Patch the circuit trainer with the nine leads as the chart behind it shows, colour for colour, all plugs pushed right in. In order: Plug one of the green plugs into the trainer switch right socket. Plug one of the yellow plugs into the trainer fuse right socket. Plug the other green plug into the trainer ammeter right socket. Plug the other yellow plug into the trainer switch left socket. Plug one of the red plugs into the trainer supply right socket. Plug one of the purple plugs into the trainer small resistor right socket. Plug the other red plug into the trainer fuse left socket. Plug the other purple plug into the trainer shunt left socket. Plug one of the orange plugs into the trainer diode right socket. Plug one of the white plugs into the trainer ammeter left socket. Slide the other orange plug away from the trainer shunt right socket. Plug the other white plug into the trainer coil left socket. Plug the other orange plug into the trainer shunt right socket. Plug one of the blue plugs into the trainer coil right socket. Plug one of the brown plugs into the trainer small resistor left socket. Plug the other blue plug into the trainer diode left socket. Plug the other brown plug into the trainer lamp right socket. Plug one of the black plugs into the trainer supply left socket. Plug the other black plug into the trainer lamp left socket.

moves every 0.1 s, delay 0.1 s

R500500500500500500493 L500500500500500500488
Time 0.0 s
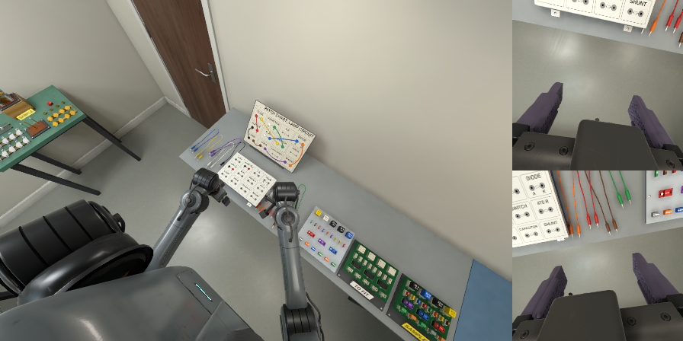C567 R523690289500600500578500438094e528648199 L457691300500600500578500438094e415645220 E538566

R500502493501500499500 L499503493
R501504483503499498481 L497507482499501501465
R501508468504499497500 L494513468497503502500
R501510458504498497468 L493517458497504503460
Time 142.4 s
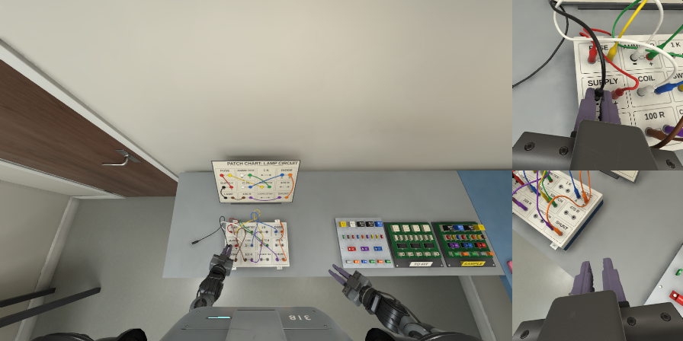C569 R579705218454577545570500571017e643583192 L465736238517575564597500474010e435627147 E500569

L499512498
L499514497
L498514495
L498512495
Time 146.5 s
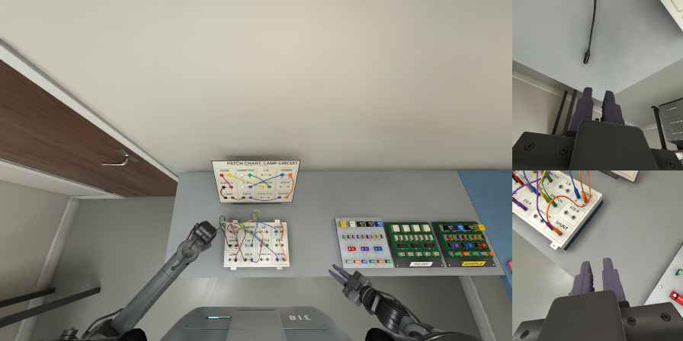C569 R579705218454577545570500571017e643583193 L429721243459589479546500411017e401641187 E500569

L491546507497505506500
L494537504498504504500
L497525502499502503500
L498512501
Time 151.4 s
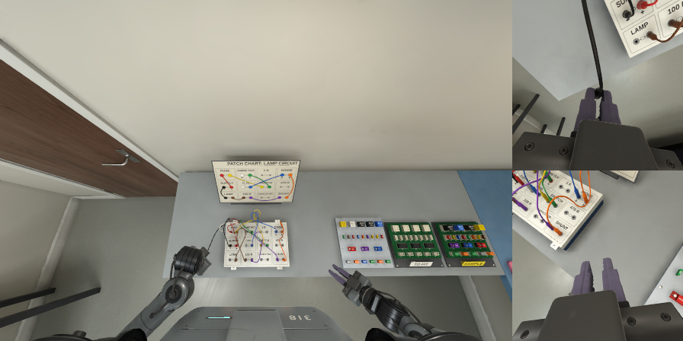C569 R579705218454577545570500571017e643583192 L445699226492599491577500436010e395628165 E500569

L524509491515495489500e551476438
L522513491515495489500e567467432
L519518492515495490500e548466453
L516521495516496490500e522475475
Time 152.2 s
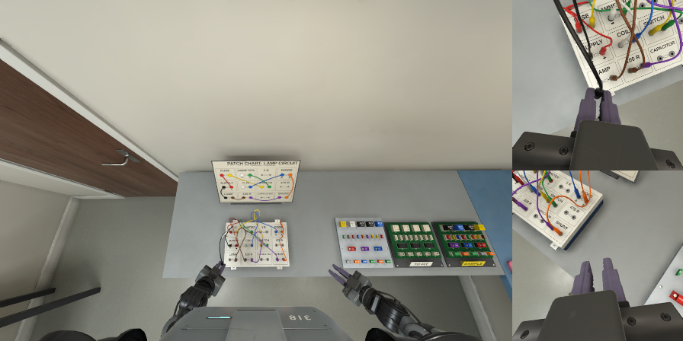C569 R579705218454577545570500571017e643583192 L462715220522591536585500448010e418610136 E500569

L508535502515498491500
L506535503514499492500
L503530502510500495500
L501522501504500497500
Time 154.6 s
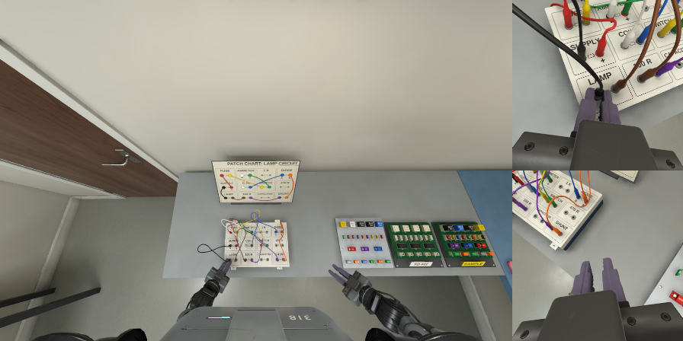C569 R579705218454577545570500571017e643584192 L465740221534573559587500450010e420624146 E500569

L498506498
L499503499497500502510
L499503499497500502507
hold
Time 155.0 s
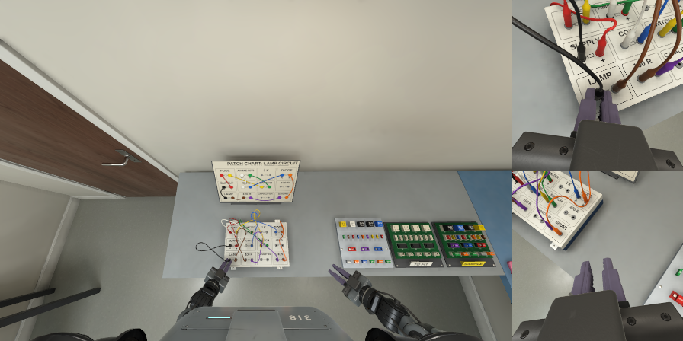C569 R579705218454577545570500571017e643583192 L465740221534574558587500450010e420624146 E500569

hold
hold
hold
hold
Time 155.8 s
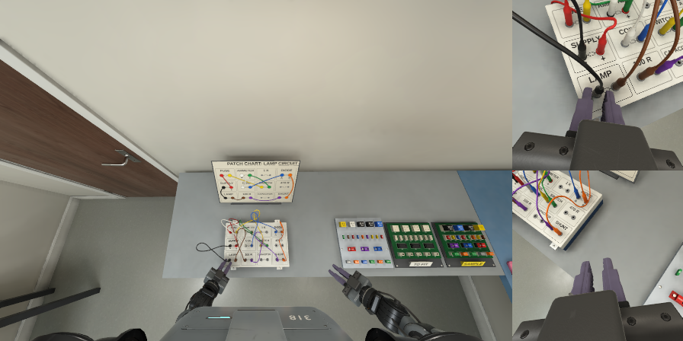C569 R579705218454577545570500571017e643583192 L463736219533576557587500450017e419620143 E500569

L491464483500498500500
L493462484500497500500
L494462487500496501500e476469489
L497460488500496501500e447477509
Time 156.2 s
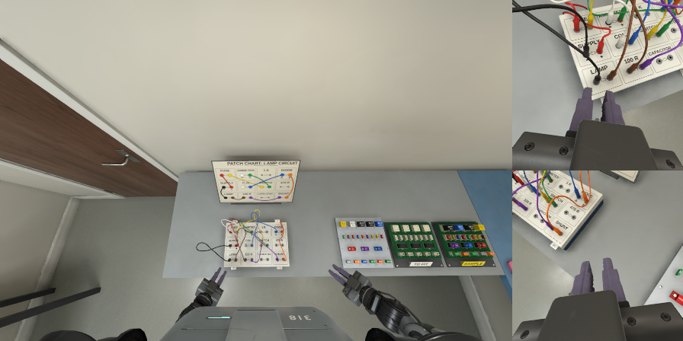C569 R579705218454577545570500571017e643583192 L460722212530576557588500453017e415609136 E500569

L499456488499494500500e436483522
L503460488499491500503e459489517
L509472490498488501500e492496503
L511488494498488501500e511504495
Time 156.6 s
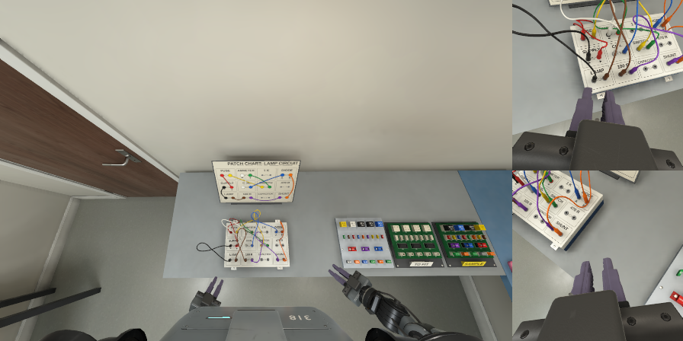C569 R579705218454577545570500571017e643583192 L461704207522578559594500465017e394601141 E500569

L508503498499491501500e517510495
L504509500499494501503e511511499
L502505500499498500503e505505500
L501501500500500500503e501501500
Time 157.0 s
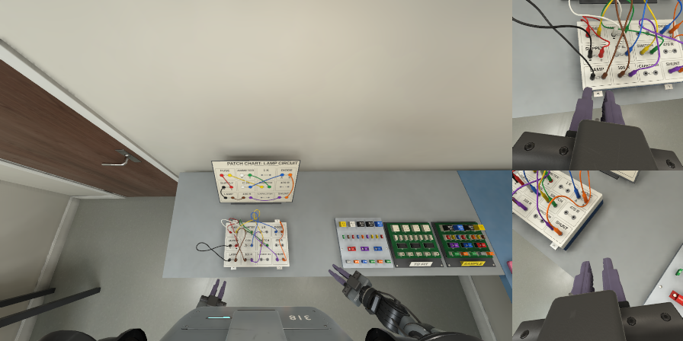C569 R579705218454577545570500571017e643583192 L464705206515579559597500474017e399604140 E500569

L500500500500500500503
hold
hold
hold
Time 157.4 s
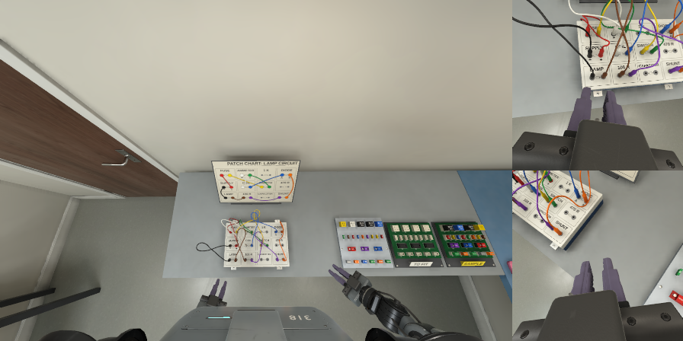C569 R579705218454577545570500571017e643583192 L464705206515579559597500474020e399604140 E500569

hold
hold
hold
hold
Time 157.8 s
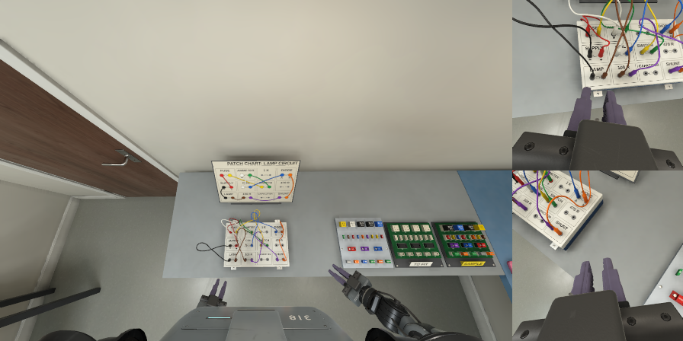C569 R579705218454577545570500571017e643583192 L464705206516579559597500474020e399604140 E500569

hold
hold
hold
hold
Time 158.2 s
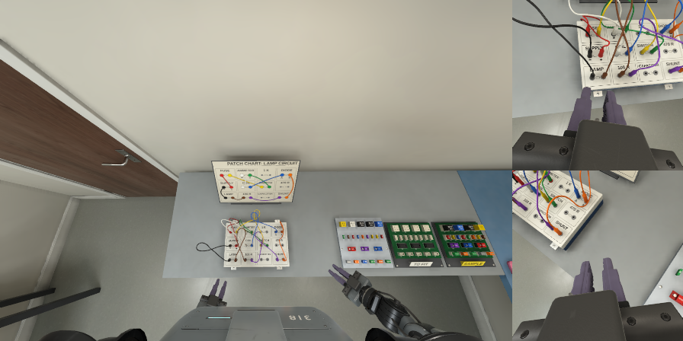C569 R579705218454577545570500571017e643583192 L464705206516579559597500474020e399604140 E500569

done
